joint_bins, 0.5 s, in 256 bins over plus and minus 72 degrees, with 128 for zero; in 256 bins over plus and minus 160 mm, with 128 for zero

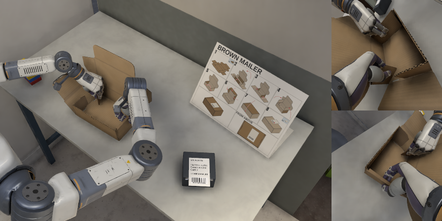R joints 66 14 -76 66 81 -74 -50, 576 -19 59, 4 -29 -96, -12 95 -29, 15, tips 16 35 123, 23 65 124, 6 64 123, -10 44 56, -22 42 51. L joints 48 43 -58 85 81 -52 -52, 596 184 45, 21 5 -98, -27 96 -1, 0, tips 18 -45 123, 16 -56 126, 7 -46 60, -10 -43 56, -22 -42 50. Torso joints 727. Base. Camera -1 -675 1219, 48 38 -79, 63 -78 0

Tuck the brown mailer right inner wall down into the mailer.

115 138 146 128 149 137 104 0 128 130 127 128 128 128 128 128 128 128 128 128 128 128 128 128 128 128 128 128 128 128 0 128 128 128 128 128 128 128 128 128 128 128 128 128 128 128 128 128 128 128
